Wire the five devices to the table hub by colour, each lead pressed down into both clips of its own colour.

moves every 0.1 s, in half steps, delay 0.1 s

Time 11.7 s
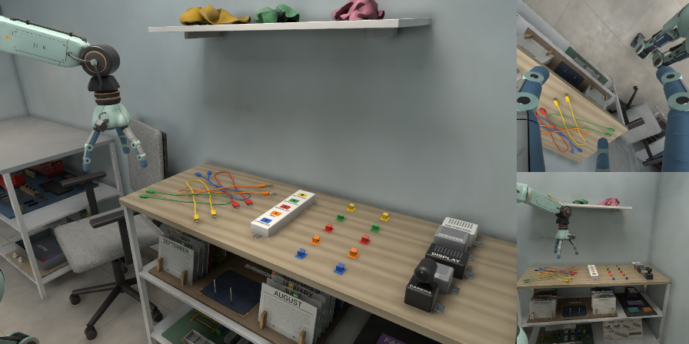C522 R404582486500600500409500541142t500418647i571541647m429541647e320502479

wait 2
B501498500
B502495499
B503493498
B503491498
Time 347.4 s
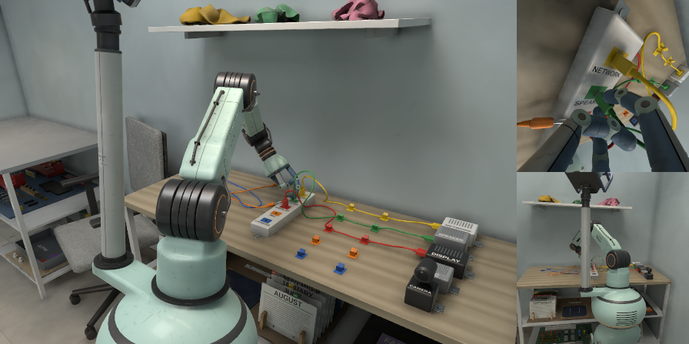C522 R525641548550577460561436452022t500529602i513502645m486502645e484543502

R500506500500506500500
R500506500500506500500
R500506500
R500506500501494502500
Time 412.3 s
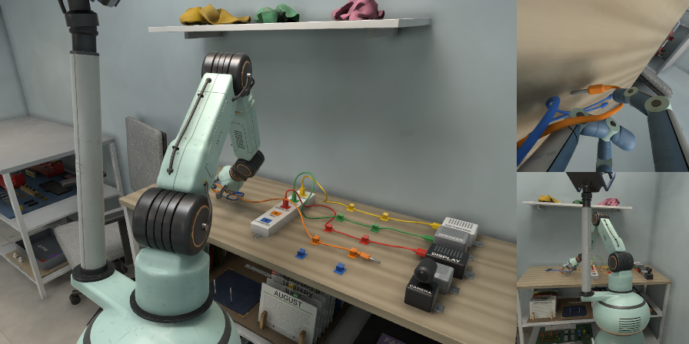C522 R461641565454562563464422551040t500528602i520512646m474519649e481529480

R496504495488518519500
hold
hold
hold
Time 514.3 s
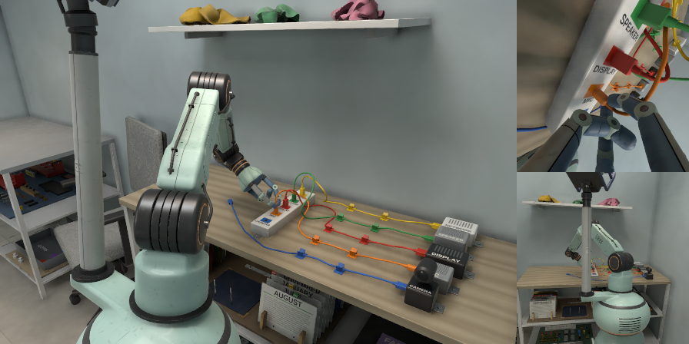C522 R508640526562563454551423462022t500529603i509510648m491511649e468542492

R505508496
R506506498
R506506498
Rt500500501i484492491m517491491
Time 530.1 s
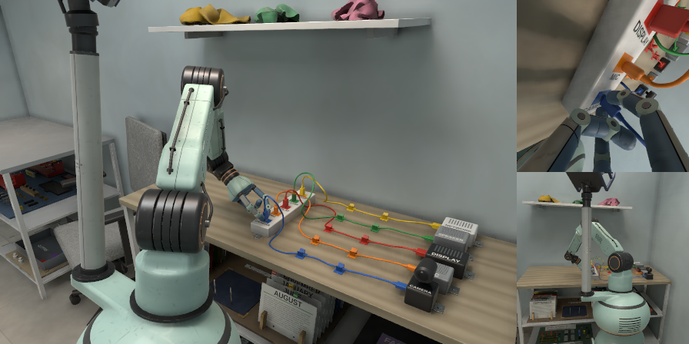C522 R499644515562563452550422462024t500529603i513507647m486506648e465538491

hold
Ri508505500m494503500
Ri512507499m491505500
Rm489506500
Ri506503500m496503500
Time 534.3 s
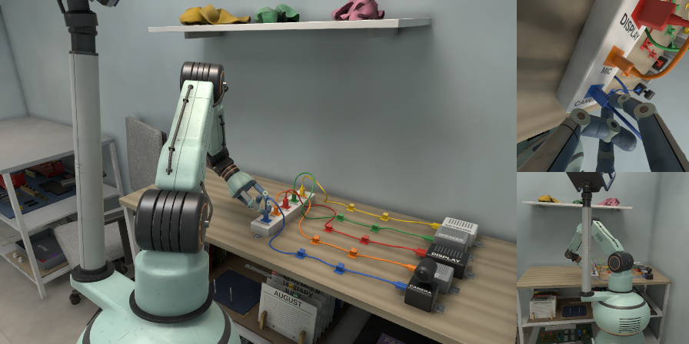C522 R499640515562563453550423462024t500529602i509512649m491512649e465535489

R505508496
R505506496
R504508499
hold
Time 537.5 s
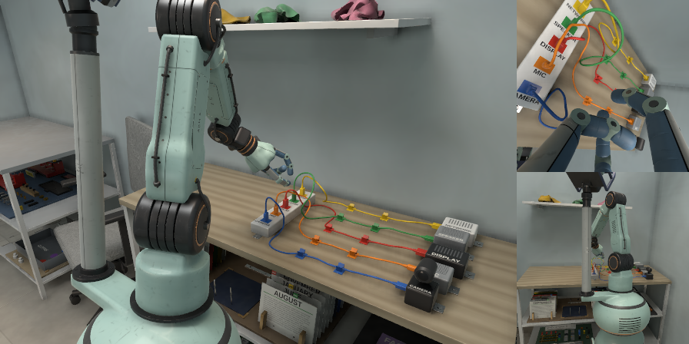C522 R519610507564573527572457445031t500529603i518510647m482511647e469499435

R601508409519500536500
R570508435510502528500
R533510463502502516500
R519510474495502510500
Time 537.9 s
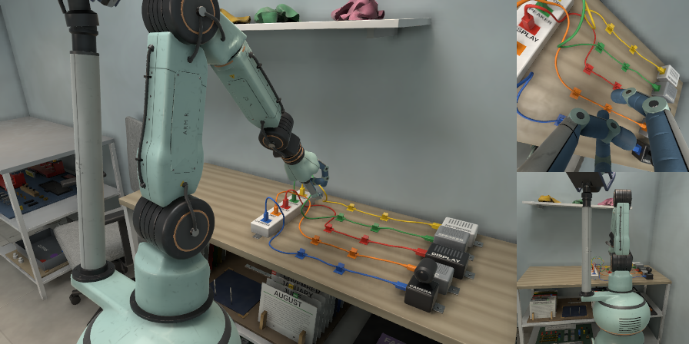C522 R538611490545580539579485441031t500529603i518510647m482511647e468497426

R515508478494502508500e508502506
R517506481494500508500
R514510474495500510500
R515500476499502509500
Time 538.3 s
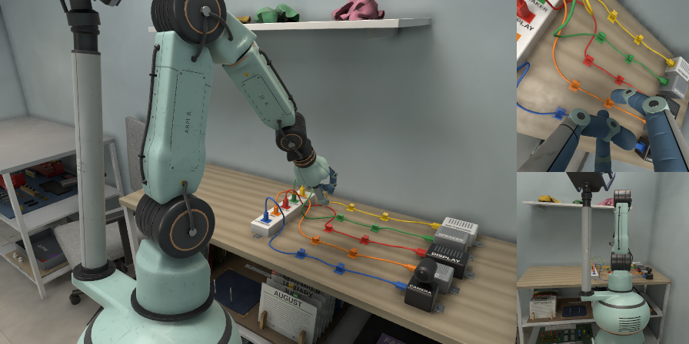C522 R542614485539585537580489441031t500529603i518510647m482511647e470497427

R517508481497502510500
R517508481497500510500
R518512472494500513500
R526528442485500529500
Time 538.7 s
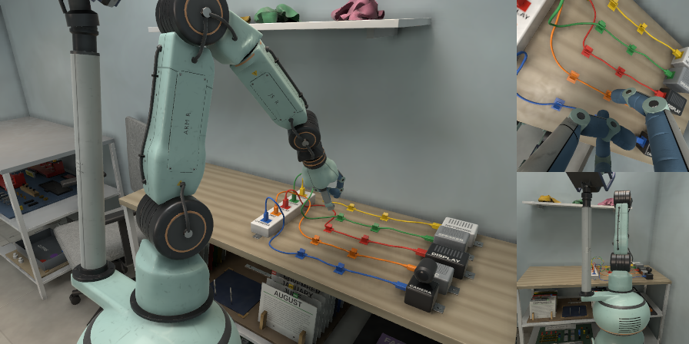C522 R545614481533588535580494441031t500529603i518510647m482511647e472498428

R536546415473500544500
R536554409468500547500
R525558421468500541500
R516564443474500528500
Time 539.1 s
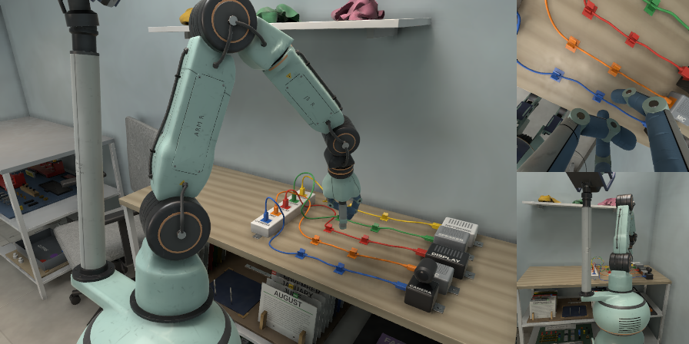C522 R550623465507598520581506441031t500529603i518510647m482511647e487502433

R510568467483500517500
R504564486
R501554496
R500530500500500500500
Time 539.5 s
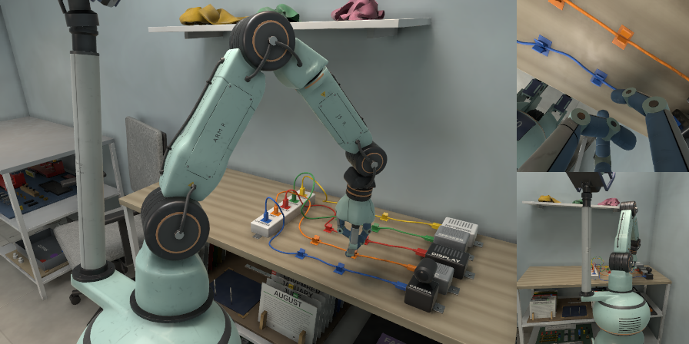C522 R553637456491599506579511440031t500529603i518510647m482511647e502511437

hold
hold
hold
R500474500
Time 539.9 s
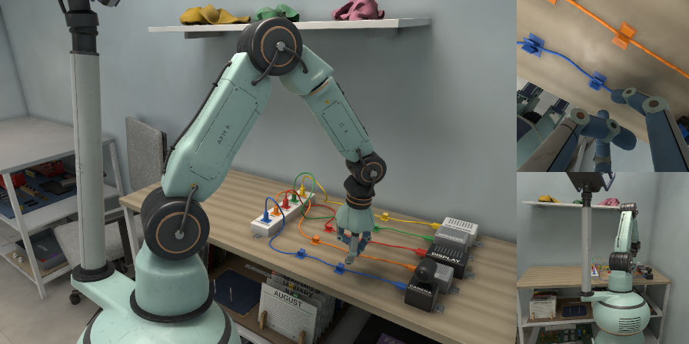C522 R553641456491599506579511440031t500529603i518510647m482511647e505513438

R500450500
R504432501
R512424504
R524420507
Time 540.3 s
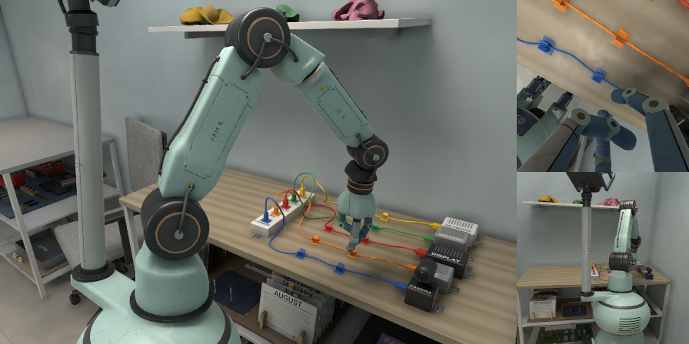C522 R553629456492599506579511440031t500529603i518510647m482511647e499509436

R534416511
R538418512
R538424512
R531442510
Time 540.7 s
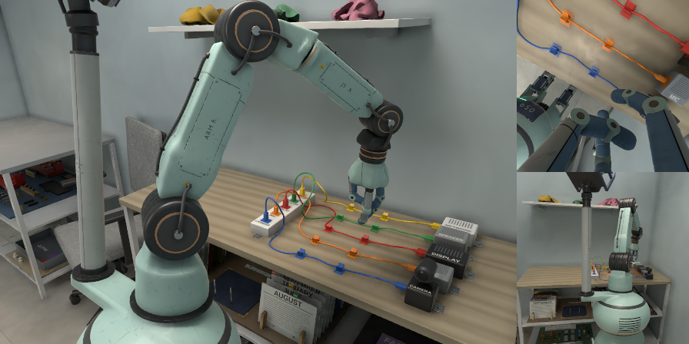C522 R560611458491599506579511440031t500529603i518510647m482511647e494506434

R521462505
R511480502
hold
hold
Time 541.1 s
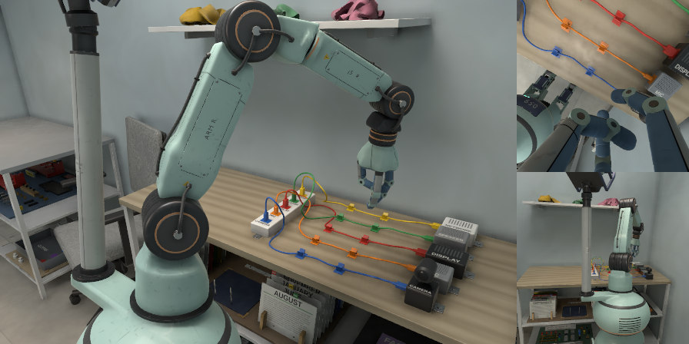C522 R564604459491599506579511440031t500529603i518510647m482511647e495506433

hold
Rt500488520
Rt500454540i510506500m490506500
Rt500433538i520512500m480512500
Rt500432521i529517500m473516500
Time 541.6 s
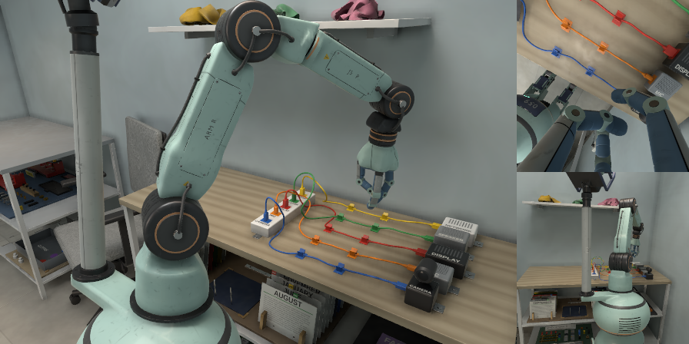C522 R564604459491599506579511440024t500513625i520512647m480512647e495506433

Rt500451506i528516501m472516501
Rt500458501i534519499m466519499
Rt500471500i522512500m477513500
Ri512507499
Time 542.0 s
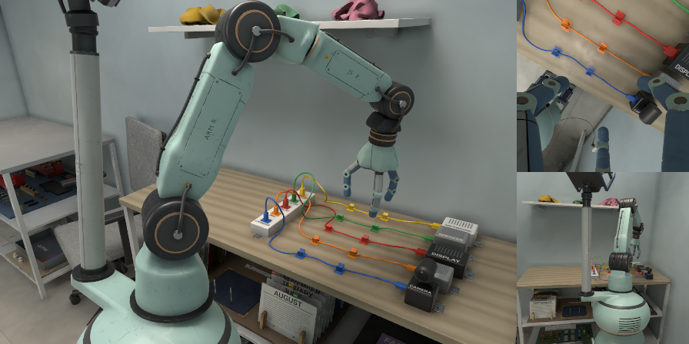C522 R564604459491599506579511440111t500437648i555532648m445532649e495506433

Ri506504499m493504499
Rt500496499m496502499
hold
hold
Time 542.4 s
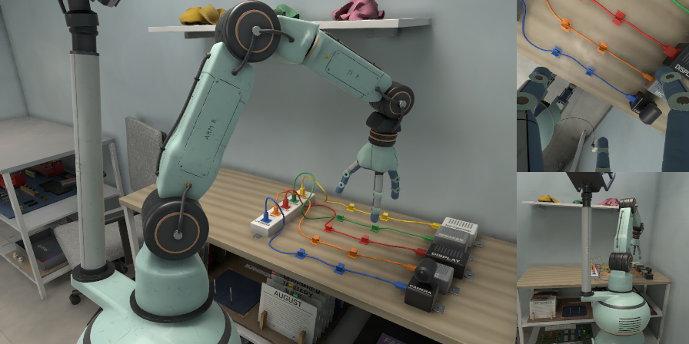C522 R564604459491599506579511440142t500419647i570541647m429541647e495506433

Rt500501500
Rt500501500
hold
hold
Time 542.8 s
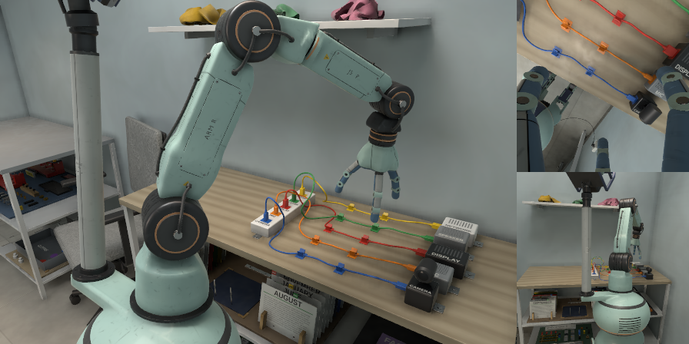C522 R564604459491599506579511440142t500418646i571541647m429541647e495506433

hold
hold
hold
hold
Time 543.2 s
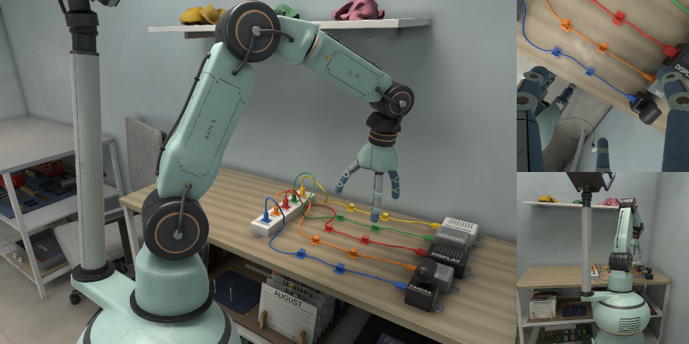C522 R564604459491599506579511440142t500418646i571541647m429541647e495506433

done
